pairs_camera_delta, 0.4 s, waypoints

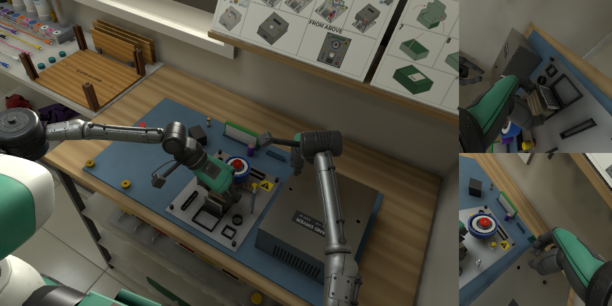R 165 35 835, -2 67 75, 17 -73 66, 11, tips 15 34 124, 24 60 125, 6 60 126, -10 41 66, -21 39 59. L -26 114 914, 10 48 87, -85 -41 33, 50, tips 13 -14 124, 23 -79 125, 6 -79 125, -10 -43 56, -22 -42 51. Base. Camera 811, 4 -66 -75

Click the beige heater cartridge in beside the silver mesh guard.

R: position x=+2 y=+0 z=+2 rotation rx=-0.1 ry=-0.1 rz=+0.1 grip=-1 thumb thumb_x=+0 thumb_y=+0 thumb_z=+0 index index_x=+0 index_y=+0 index_z=+0 middle middle_x=+0 middle_y=+0 middle_z=+0 ring ring_x=+0 ring_y=+0 ring_z=+0 little little_x=+0 little_y=+0 little_z=+0 | L: position x=+0 y=+10 z=+13 rotation rx=-0.2 ry=-0.2 rz=+0.5 grip=-15 thumb thumb_x=+5 thumb_y=-41 thumb_z=-13 index index_x=-2 index_y=+21 index_z=-4 middle middle_x=+0 middle_y=+20 middle_z=-6 ring ring_x=+0 ring_y=+0 ring_z=-1 little little_x=+0 little_y=+0 little_z=+1 | base forward=+0 left=+0 turn_left=+0.0
